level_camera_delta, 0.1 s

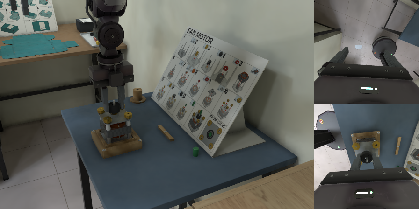R -122 419 810, 0 100 0, 90 0 43, 33. L -515 236 1242, 0 100 0, 66 0 -76, 110. Base. Camera 546, 0 46 89, 100 0 0

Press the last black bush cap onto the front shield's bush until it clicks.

R500509500500500500467 L500500500500500500500 B500500500
